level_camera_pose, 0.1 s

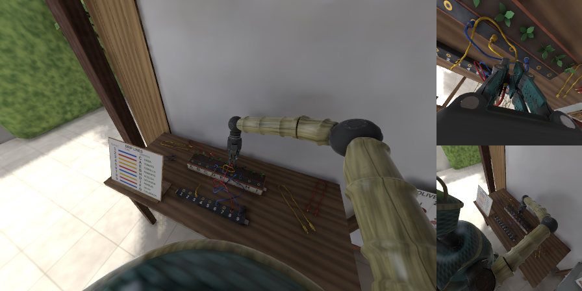R 89 660 599, -4 95 -30, 99 0 -11, 12. Base. Head 23 42. Camera 863, 0 66 75, 100 0 0
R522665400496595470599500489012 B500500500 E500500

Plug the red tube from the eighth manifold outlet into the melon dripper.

R523664400490595471595500469000
